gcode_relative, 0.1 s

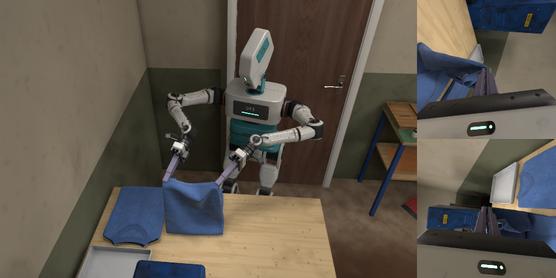R 777 -217 309, 92 -7 -39, -40 -11 -91, 4. L 720 12 314, 86 -39 -33, 40 11 91, 3. Base. Camera 1670 354 1387, -72 -29 -63, -35 93 -3

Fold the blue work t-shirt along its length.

T1 G91 G1 X9.5 Y2.1 Z0.7 A0.0 B0.0 C0.0 S2.2
T2 G91 G1 X9.5 Y2.8 Z0.4 A0.0 B0.0 C0.0 S0.0
